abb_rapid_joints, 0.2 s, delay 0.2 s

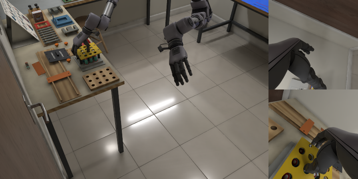R joints -42 1 107 -37 -42 64, 202 -338 885, -1 -2 -100, 76 -65 0, 56, tips 15 11 124, 24 82 125, 5 82 125, -12 43 56, -28 40 51. L joints -10 20 122 159 57 -169, 481 332 1079, 34 53 -78, -92 2 -39, 96, tips 15 12 123, 26 -105 124, 5 -106 125, -16 -106 122, -40 -102 103. Torso joints 659. Base. Camera 1303 415 1778, -68 -25 -69, -33 94 -2
T_ROB_R: MoveAbsJ [-41.9,1.0,106.6,-36.9,-42.1,63.7], vmax, fine, tool0;
T_ROB_R: g_MoveTo 56.3;
T_ROB_R: Set_thumb [14.8,10.9,124.3];
T_ROB_R: Set_index [23.7,82.2,125.3];
T_ROB_R: Set_middle [5.0,82.2,125.3];
T_ROB_R: Set_ring [-11.8,43.1,55.7];
T_ROB_R: Set_little [-27.8,40.2,51.0];
T_ROB_L: MoveAbsJ [-9.9,19.8,122.1,158.7,56.5,-169.3], vmax, fine, tool0;
T_ROB_L: g_MoveTo 96.0;
T_ROB_L: Set_thumb [15.0,12.0,123.1];
T_ROB_L: Set_index [25.9,-105.4,124.4];
T_ROB_L: Set_middle [5.0,-106.2,125.3];
T_ROB_L: Set_ring [-16.1,-106.3,121.7];
T_ROB_L: Set_little [-39.7,-102.0,103.2];
Set_torso [659.3];
Set_base [0.0,0.0,0.0];

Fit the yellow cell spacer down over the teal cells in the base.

T_ROB_R: MoveAbsJ [-42.0,0.9,106.3,-37.3,-41.8,64.0], vmax, fine, tool0;
T_ROB_R: g_MoveTo 58.1;
T_ROB_R: Set_thumb [14.8,9.9,124.3];
T_ROB_R: Set_index [23.7,83.3,125.3];
T_ROB_R: Set_middle [5.0,83.2,125.3];
T_ROB_R: Set_ring [-11.7,43.2,55.7];
T_ROB_R: Set_little [-27.6,40.3,51.0];
T_ROB_L: MoveAbsJ [-10.0,19.9,122.2,158.7,56.6,-169.3], vmax, fine, tool0;
Set_base [-0.1,0.3,0.0];
